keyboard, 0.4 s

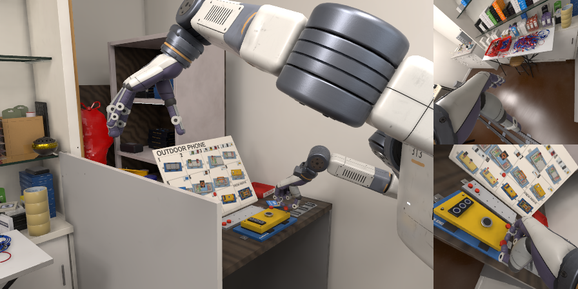R 244 445 1129, -1 100 0, -73 0 68, 4, tips 17 33 108, 18 57 109, 7 45 62, -10 43 55, -22 42 50. L -128 86 623, 0 100 0, 100 0 1, 96, tips 15 12 123, 21 -106 124, 4 -106 125, -13 -107 122, -28 -104 102. Base. Camera 1311, 0 18 98, 100 1 0

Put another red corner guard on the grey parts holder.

R> a34 r10 x4 thumb -1 -3 2 index -1 4 2
